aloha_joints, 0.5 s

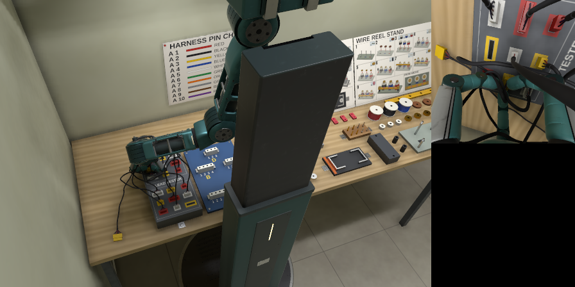R joints -79 5 75 -49 -91 -77, 244 273 835, 17 -6 -98, -92 34 -18, 15, tips 0 -16 137, 14 8 135, -13 8 134. Torso joints 828. Base. Camera -630 386 1924, 61 -26 -75, -38 -93 2
[-1.375, 0.091, 1.315, -0.859, -1.586, -1.341, 0.10, 0.000, -0.016, 0.137, 0.014, 0.008, 0.135, -0.013, 0.008, 0.134, 0.828, 0.000, 0.000, 0.000]

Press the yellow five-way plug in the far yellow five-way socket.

[-1.372, 0.091, 1.297, -0.859, -1.572, -1.334, 0.11, 0.000, -0.015, 0.137, 0.014, 0.008, 0.139, -0.015, 0.009, 0.139, 0.827, 0.000, 0.000, 0.000]
